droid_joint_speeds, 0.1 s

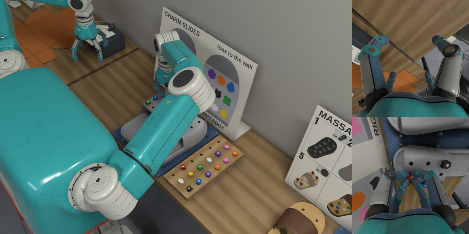R joints 113 16 -95 69 -63 76 112, 465 54 94, -1 0 -100, -74 67 0, 12, tips 0 -13 123, 12 0 122, 0 12 123, -13 0 123. L joints 104 96 -87 128 -69 86 -36, 346 350 157, -1 0 -100, 6 -100 0, 109, tips 0 61 123, 61 0 123, 0 -61 123, -61 0 123. Torso joints 358. Base. Camera -151 -773 1075, 42 54 -73, 78 -62 -1

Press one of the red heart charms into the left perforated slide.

[-0.02, 0.00, -0.02, 0.02, -0.01, -0.03, 0.01, 1.00, 0.005, 0.029, -0.016, -0.040, 0.000, -0.025, 0.005, -0.032, -0.019, 0.030, 0.000, -0.020, 0.00, 0.00, 0.00, 0.00, 0.00, 0.00, 0.00, 0.14, 0.000, 0.000, 0.000, 0.000, 0.000, 0.000, 0.000, 0.000, 0.000, 0.000, 0.000, 0.000, 0.000, 0.000, 0.000, 0.00]
